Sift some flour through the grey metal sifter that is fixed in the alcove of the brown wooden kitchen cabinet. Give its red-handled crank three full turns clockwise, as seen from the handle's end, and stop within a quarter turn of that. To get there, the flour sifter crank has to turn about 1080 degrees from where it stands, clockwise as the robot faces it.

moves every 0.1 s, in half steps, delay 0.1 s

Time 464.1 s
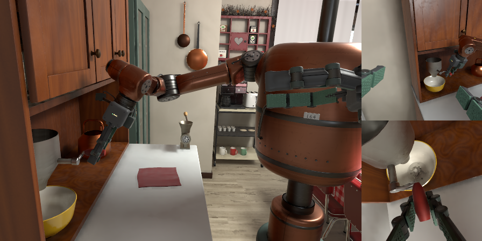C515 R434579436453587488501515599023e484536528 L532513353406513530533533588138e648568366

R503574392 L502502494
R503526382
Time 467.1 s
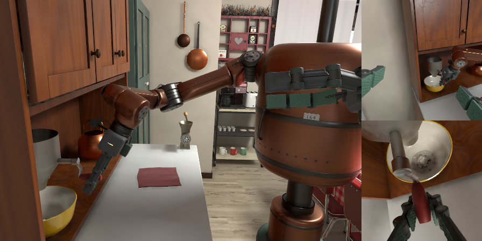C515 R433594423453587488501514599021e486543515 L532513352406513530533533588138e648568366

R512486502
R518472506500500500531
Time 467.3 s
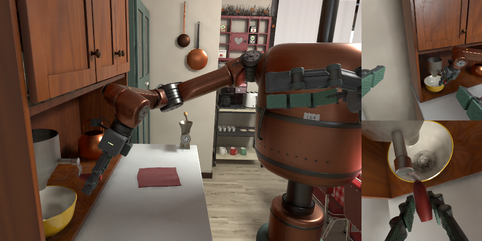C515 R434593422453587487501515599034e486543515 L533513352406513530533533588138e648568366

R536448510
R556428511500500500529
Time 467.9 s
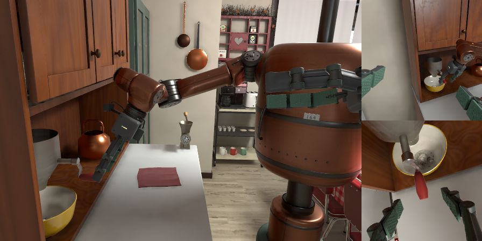C515 R445581424453587487500515599087e485539518 L532513352406513530533533588138e648568366

R606456507e488458498
R588472505e490462494
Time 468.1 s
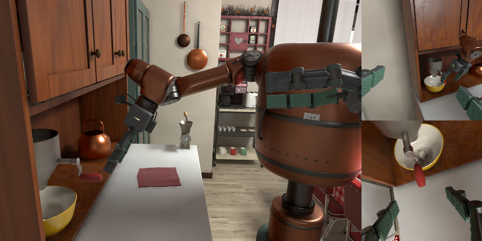C515 R454575425452587487500515599102e484536519 L532513352406513530533533588138e648568366

R558486505e494476496
hold
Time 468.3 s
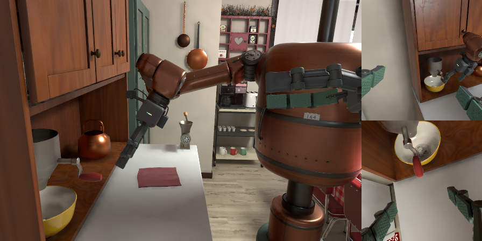C515 R461572425453587487500515599105e483533518 L532513352406513530533533588138e648568366

hold
hold
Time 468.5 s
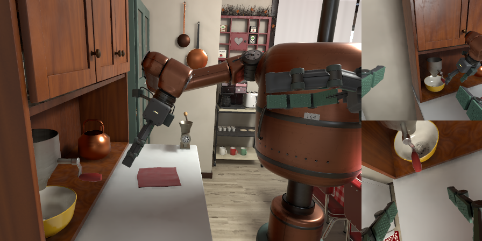C515 R464571426453587488500514599105e482532518 L532513352406513530533533588138e648568366

hold
hold
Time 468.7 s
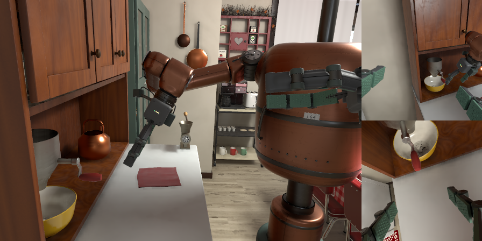C515 R465571426453588488501514599105e482531518 L532513352406513530533533588138e648568366

hold
hold
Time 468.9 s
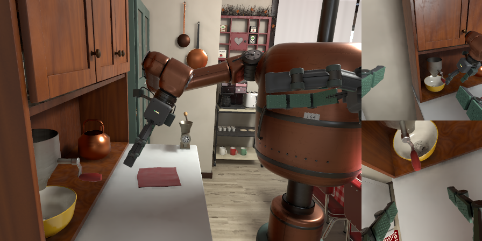C515 R465571426453588488501514599105e482531518 L532513352406513530533533588138e648568366

hold
hold
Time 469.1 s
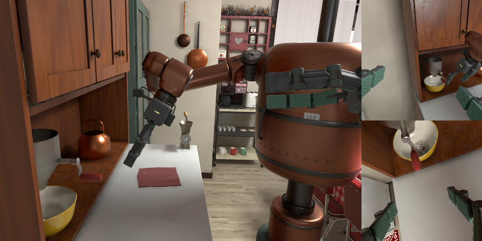C515 R465571426453588488501514599105e482531518 L532513352406513530533533588138e648568366

hold
hold
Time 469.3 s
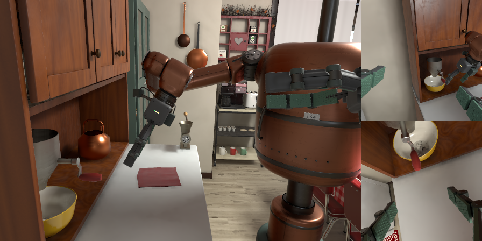C515 R465571426453588488501514599105e482531518 L532513352406513530533533588138e648568366

done
